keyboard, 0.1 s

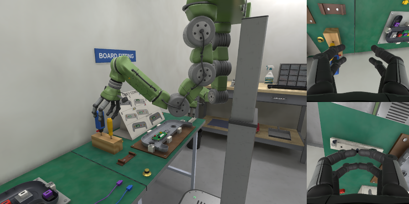R 314 475 1333, -8 100 3, -30 0 -95, 3, tips 18 -10 130, 18 9 131, -18 6 130, -18 -6 130. L -235 258 751, -38 93 1, -50 -19 -85, 62, tips 18 39 147, 18 -39 147, -18 -39 147, -18 39 147. Base. Camera 519, 0 25 97, 100 1 0

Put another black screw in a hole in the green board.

R> a11 r8 s13 e2 x3
